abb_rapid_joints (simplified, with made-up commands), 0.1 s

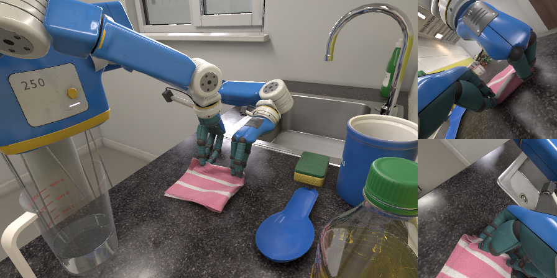R joints 112 4 -109 67 -49 50 153, 478 188 28, 4 -42 -91, -8 90 -42, 0, tips 13 32 124, 20 47 124, 4 46 126. L joints 33 47 -20 80 112 -77 -72, 573 197 27, 3 -43 -90, -7 90 -43, 0, tips 16 -38 125, 22 -52 126, 5 -50 125. Torso joints 614. Camera 865 -225 384, -59 66 -46, 76 64 -6
T_ROB_R: MoveAbsJ [111.6,4.2,-109.1,67.5,-49.1,50.2,153.1], v10, fine, tool0;
T_ROB_R: g_MoveTo 0.0;
T_ROB_R: Set_thumb [12.6,32.0,124.3];
T_ROB_R: Set_index [20.0,46.8,124.2];
T_ROB_R: Set_middle [4.0,46.4,125.5];
T_ROB_L: MoveAbsJ [32.6,47.1,-20.0,79.9,112.0,-77.0,-72.1], v10, fine, tool0;
T_ROB_L: g_MoveTo 0.0;
T_ROB_L: Set_thumb [16.0,-37.7,125.0];
T_ROB_L: Set_index [22.2,-51.6,126.1];
T_ROB_L: Set_middle [4.7,-50.2,125.2];
Set_torso [613.7];

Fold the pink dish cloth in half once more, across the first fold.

T_ROB_R: MoveAbsJ [112.5,5.9,-108.9,69.4,-49.0,50.2,153.3], v80, fine, tool0;
T_ROB_R: Set_thumb [16.2,44.5,121.1];
T_ROB_R: Set_index [19.6,40.0,121.2];
T_ROB_R: Set_middle [4.8,42.2,123.3];
T_ROB_L: MoveAbsJ [32.9,46.8,-19.5,80.4,112.5,-76.7,-71.4], v20, fine, tool0;
T_ROB_L: Set_thumb [15.8,-50.7,120.8];
T_ROB_L: Set_index [20.5,-42.3,122.3];
T_ROB_L: Set_middle [4.2,-46.8,122.8];
